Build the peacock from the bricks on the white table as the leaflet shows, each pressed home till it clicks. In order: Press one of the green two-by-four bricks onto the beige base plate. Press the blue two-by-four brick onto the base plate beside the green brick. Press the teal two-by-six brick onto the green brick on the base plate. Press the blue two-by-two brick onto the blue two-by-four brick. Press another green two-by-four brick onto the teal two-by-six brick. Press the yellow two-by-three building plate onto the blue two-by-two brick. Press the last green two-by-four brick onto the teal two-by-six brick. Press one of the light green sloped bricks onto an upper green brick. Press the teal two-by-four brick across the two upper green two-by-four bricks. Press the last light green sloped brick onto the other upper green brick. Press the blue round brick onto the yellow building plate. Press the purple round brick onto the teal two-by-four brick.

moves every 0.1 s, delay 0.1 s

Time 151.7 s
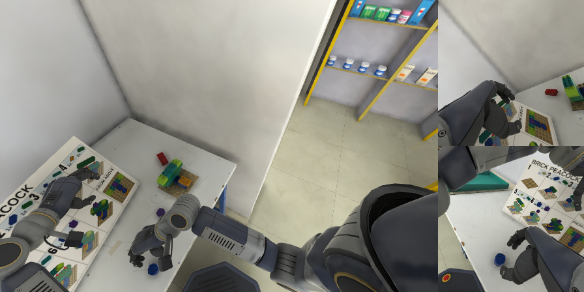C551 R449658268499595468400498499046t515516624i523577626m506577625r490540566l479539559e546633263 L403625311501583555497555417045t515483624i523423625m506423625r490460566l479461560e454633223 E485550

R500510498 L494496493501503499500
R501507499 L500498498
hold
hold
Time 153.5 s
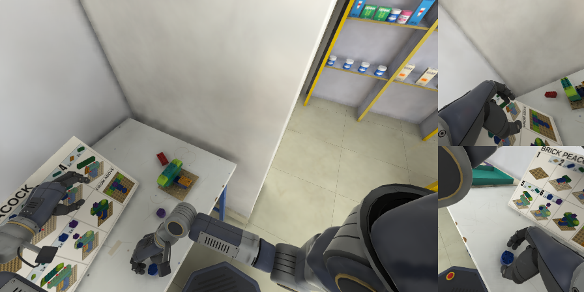C551 R449669266501594466400500497040t515520624i523574625m506576625r490540566l479539559e546633262 L399623308505581558493558419045t515483624i523423625m506423625r490460566l479461560e451633227 E485550

R501505500t500504500i500495500m500495500
R501502500t500504500i500495500m500495500
Ri500495500
Rt500504500i500495500m500495500 L501499499
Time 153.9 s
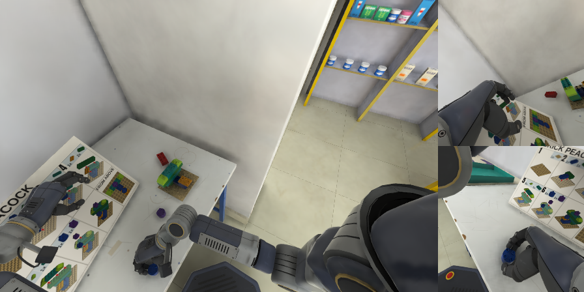C551 R449672265501594466400500497030t515524624i523569625m506570625r490540566l479539559e547633262 L399623308505581558493558419045t515483624i523423625m506423625r490460566l479461560e451633227 E485550

Rt500499500i501500500m500495500
Ri500501500m500498500
Rt500507499i499496499m500499499
Rt501515497i499493498m500497498r500500497l500500498
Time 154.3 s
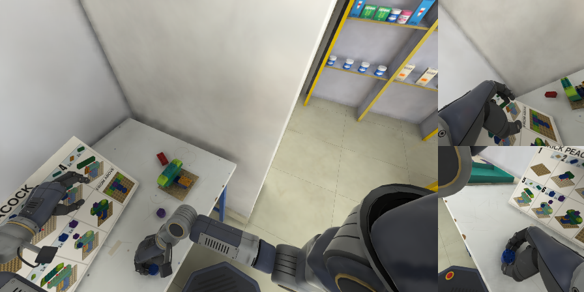C551 R449672266501594466400500497029t515523625i524567626m506566626r490540566l479539559e547633262 L399623308505581558493558419045t515483624i523423625m506423625r490460566l479461560e451633227 E485550

Rt500512498i499494499m500497499
Rt501511497i499494498m500496498r500500497l501500497
R501498499t501512497i499493498m500495498r500500497l501501497
R501491499t501513497i499492498m500493498r500500497
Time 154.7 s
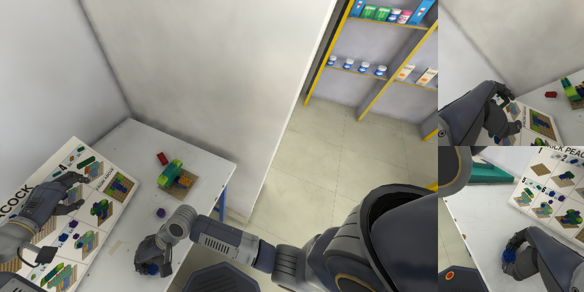C551 R449672266501594466400500497026t515526624i524567625m506567625r490540563l479539557e547633262 L399623308505581558493558419045t515483624i523423625m506423625r490460566l479461560e451633227 E485550

R502483501501502500500r500500497l500500498
R504478511501510501500r500500497l500500498
R507476521500518501500t501514496m499494498l500500498
R509479528499523500500t501515496i499492498r500501498l500501498
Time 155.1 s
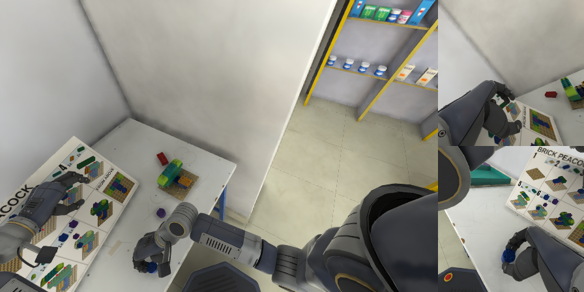C551 R449666268498594467400500504025t515526624i524566625m507566625r490540560l479539554e548633261 L399623308505581558493558419045t515483624i523423625m506423625r490460566l479461560e451633227 E485550

R510482532499526500500t501516496m499493498
R510486534500527500500t502516496i499491498r499501498l500501499
R510488533500527500500t502517495m500492497r499501499l500501499
R509489533500528500500i499490497
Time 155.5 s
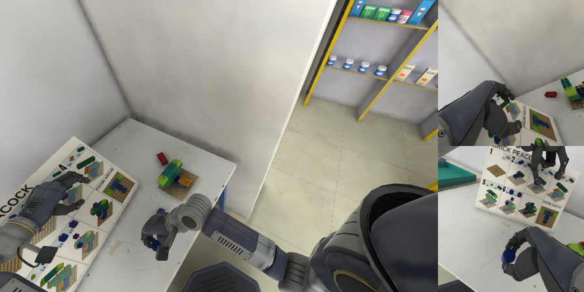C551 R452658282486594469409500541025t515526624i524566625m506566625r490541557l479540552e551633256 L399623308505581558493558419045t515483624i523423625m506423625r490460566l479461560e450633227 E485550

R509490531500528500500r500502499l500501499
R509491531500528500500
R509492531500528500500
R508492530500528500500
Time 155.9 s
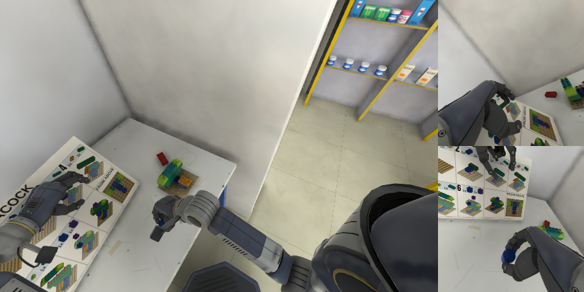C551 R456653297474594477434500575024t515526624i524565625m506566625r490542556l478542551e552633255 L399623308505581558493558419045t515483624i523423625m506423625r490460566l479461560e451633227 E485550

R508493530500528500500
R508494530500528500500
R508494531500528500500
R508495531500528500500
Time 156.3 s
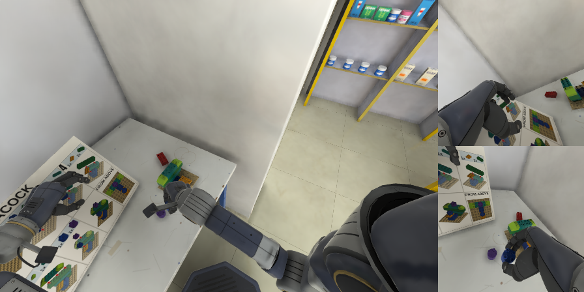C551 R459650311467594490471500596024t515526624i524565625m506566625r490543556l478542551e549633258 L399623308505581558493558419045t515483624i523423625m506423625r490460566l479461560e450633227 E485550

R509496532500527500500
R509498531500525500500
R507499530500523500500
R507500528500521500500
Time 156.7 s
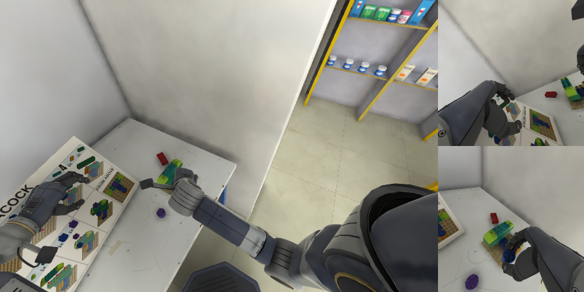C551 R462649326465594504512500599024t515526624i524565625m506566625r490543556l478542551e543632266 L399623308505581558493558419045t515483624i523423625m506423625r490460566l479461560e451633227 E485550

R507501525500519500500
R506505521500516500500
R504508516501513500500
R503512509501508500500
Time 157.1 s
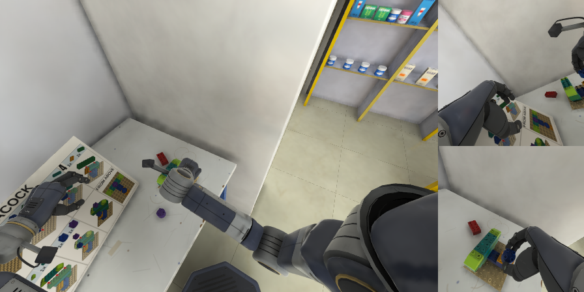C551 R465650338468594513540501592024t515526624i524565625m506566625r490543556l478542551e536631272 L399623308505581558493558419045t515483624i523423625m506423625r490460566l479461560e451633226 E485550

R502513503500504500500
R501511500
R501508499
R501504499
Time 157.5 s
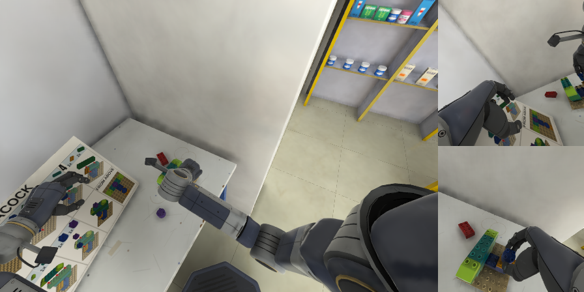C551 R466655341469594516548500588024t515526624i524565625m506566625r490543556l478542551e535630273 L399623308505581558493558419045t515483624i523423625m506423625r490460566l479461560e451633226 E485550

hold
hold
R498501499500502499500
R496501498500503498500
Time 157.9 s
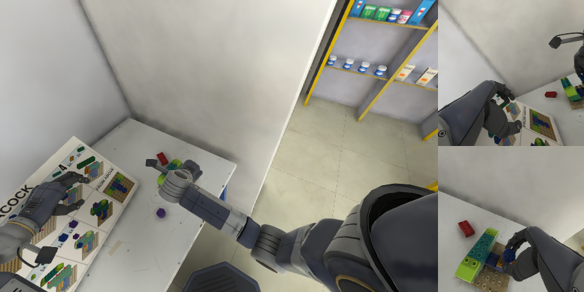C551 R466657341469594516547500588024t515526624i524565625m506566625r490543556l478542551e536630272 L399623308505581558493558419045t515483624i523423625m506423625r490460566l479461560e451633226 E485550

R497501498501501498500
R500501499
R501502499500500500500
R502502499
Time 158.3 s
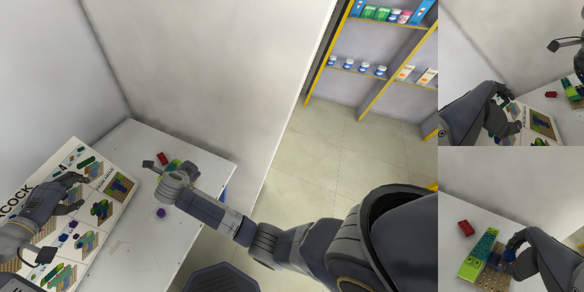C551 R464657340472594518549498587024t515526624i524565625m506566625r490543556l478542551e534630273 L399623308505581558493558419045t515483624i523423625m506423625r490460566l479461560e451633226 E485550

R501502499
R501502500
R501502500
hold
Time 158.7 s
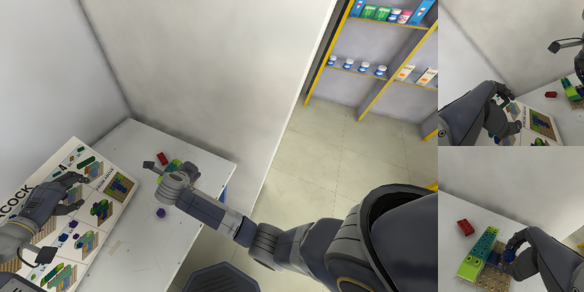C551 R464658340472594518550499587024t515526624i524565625m506566625r490543556l478542551e534630273 L399623308505581558493558419045t515483624i523423625m506423625r490460566l479461560e451633227 E485550

R501502499
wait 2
R501505499
R501507499
R501509499
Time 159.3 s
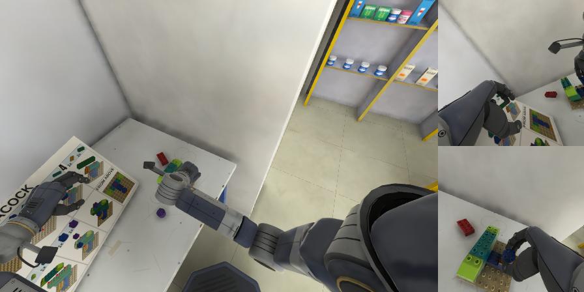C551 R464659341472594518550498587024t515526624i524565625m506566624r490543556l478542551e534630273 L399623308505581558493558419045t515483624i523423625m506423625r490460566l479461560e451633227 E485550

R501509499
R501508499
hold
hold
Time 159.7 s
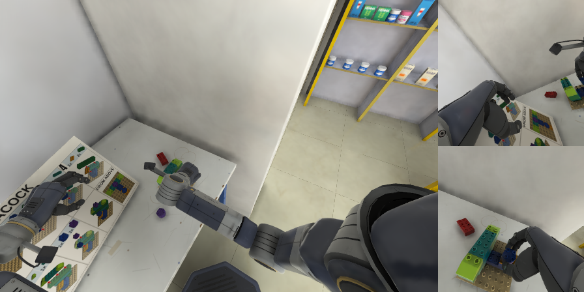C551 R464660341471594518550498587024t516526624i524565625m506565624r490543556l478542551e534630273 L399623308505581558493558419045t515483624i523423625m506423625r490460566l479461560e450633227 E485550

hold
R501504499t501509498i499496499m500497499
R501502499t500501500i500500501m500499500
R501501499t500498500i500501500m500501500
R501498499t500497500i500503500m500503500
R501490499t500497500i500504499m500504500
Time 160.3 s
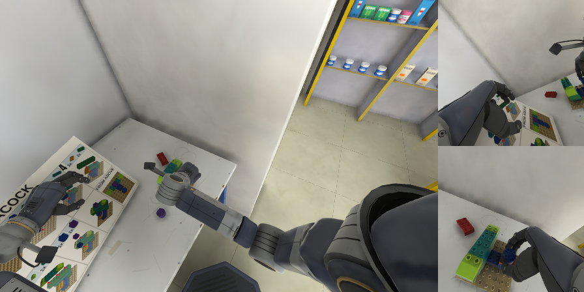C551 R465660340472594517550499587028t516524624i525566626m506567624r490543556l478542551e534630273 L399623308505581558493558419045t515483624i523423625m506423625r490460566l479461560e451633227 E485550

R500481498501498500500t500501500i500500499m500499500
R497478493502490500500t500494500i500508500m500507500r500499502l500499502
R495480489504481500500m500507501r500499504l500499503
R492486484505476499500t499495500i499508501l501497504
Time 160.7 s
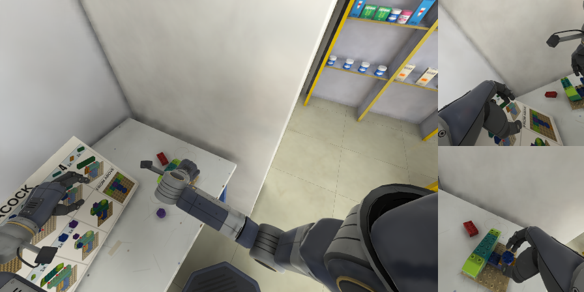C551 R463653338470594516540497592036t516520624i525571625m506571624r490542557l478541552e535630273 L399623308505581558493558419045t515483624i523423625m506423625r490460566l479461560e451633226 E485550

R489492481506473497500t499498500r500499506l501499505
R487496480508472494500m500502500
R487499480509473491500r500499505l500500503
R487501481509474489500
